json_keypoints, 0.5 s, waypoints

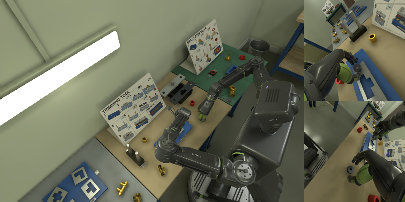R 321 -145 41, -1 -1 -100, 13 99 -1, 46, tips 15 16 124, 24 77 126, 6 78 125, -10 40 66, -21 39 60. L 432 140 61, 0 0 -100, -21 -98 0, 36, tips 15 -21 124, 23 -72 126, 6 -72 125, -10 -40 66, -22 -39 59. Base. Camera 167 585 1143, 39 -47 -79, -81 -58 -6
{"right": {"points": [322.8, -143.8, 161.5, 317.2, -177.4, 41.8, 325.7, -111.8, 41.2], "thumb": [15.1, 16.2, 124.5], "index": [23.9, 77.2, 125.5], "middle": [6.0, 77.7, 125.5], "ring": [-10.0, 39.8, 65.6], "little": [-21.1, 38.7, 59.8]}, "left": {"points": [431.7, 139.8, 180.5, 425.9, 112.1, 60.6, 437.7, 167.4, 60.5], "thumb": [14.8, -20.6, 123.9], "index": [23.2, -72.0, 125.6], "middle": [6.1, -72.2, 125.1], "ring": [-9.7, -40.3, 65.6], "little": [-21.5, -39.0, 59.4]}, "base": [0.0, 0.0, 0.000]}

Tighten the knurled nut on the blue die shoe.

{"right": {"points": [323.2, -143.9, 160.8, 317.8, -177.2, 41.1, 326.2, -112.5, 40.5], "thumb": [15.1, 16.4, 124.5], "index": [23.9, 76.4, 125.5], "middle": [6.0, 77.5, 125.4], "ring": [-10.3, 40.2, 66.1], "little": [-21.5, 38.4, 60.5]}, "left": {"points": [433.1, 139.1, 179.3, 427.2, 116.3, 59.3, 438.3, 162.3, 59.4], "thumb": [14.8, -24.6, 123.9], "index": [23.2, -66.1, 125.6], "middle": [6.1, -67.2, 125.1], "ring": [-9.8, -40.3, 64.9], "little": [-21.3, -39.0, 59.4]}, "base": [0.0, 0.6, 0.000]}
